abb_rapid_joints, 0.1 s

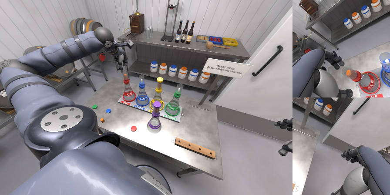R joints 91 64 -78 125 -115 82 -119, 499 -239 342, 0 0 -100, 100 0 0, 96, tips 15 -12 123, 21 106 124, 4 106 125, -13 107 122, -28 104 102. L joints 71 95 -59 116 67 -78 53, 447 504 354, 0 1 -100, -86 -51 0, 56, tips 15 -11 124, 23 -83 125, 6 -82 125, -10 -40 66, -21 -39 60. Torso joints 755. Head 39 48. Camera 111 49 684, 52 42 -75, 63 -78 0
T_ROB_R: MoveAbsJ [90.8,64.1,-78.4,125.0,-114.9,81.7,-118.8], vmax, fine, tool0;
T_ROB_R: g_MoveTo 96.0;
T_ROB_R: Set_thumb [15.0,-12.0,123.1];
T_ROB_R: Set_index [21.1,105.6,124.2];
T_ROB_R: Set_middle [4.0,106.3,125.3];
T_ROB_R: Set_ring [-12.5,106.7,121.6];
T_ROB_R: Set_little [-28.1,104.4,102.2];
T_ROB_L: MoveAbsJ [71.4,95.4,-58.9,115.9,67.4,-77.9,52.9], vmax, fine, tool0;
T_ROB_L: g_MoveTo 56.2;
T_ROB_L: Set_thumb [15.0,-11.4,124.2];
T_ROB_L: Set_index [23.4,-82.9,125.5];
T_ROB_L: Set_middle [6.0,-82.3,125.1];
T_ROB_L: Set_ring [-9.9,-40.1,66.5];
T_ROB_L: Set_little [-21.4,-39.0,60.0];
Set_torso [754.7];
Set_head [38.9,48.5];

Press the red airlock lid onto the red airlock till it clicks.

T_ROB_R: MoveAbsJ [90.8,64.0,-78.4,124.9,-114.9,81.6,-118.8], vmax, fine, tool0;
T_ROB_L: MoveAbsJ [69.6,102.4,-64.6,124.0,69.4,-66.5,49.4], vmax, fine, tool0;
T_ROB_L: g_MoveTo 56.3;
T_ROB_L: Set_thumb [14.9,-10.9,124.9];
T_ROB_L: Set_index [23.7,-82.9,125.5];
T_ROB_L: Set_middle [6.0,-82.9,125.0];
T_ROB_L: Set_ring [-9.7,-40.2,65.8];
T_ROB_L: Set_little [-20.9,-39.1,59.3];
Set_head [39.1,48.4];
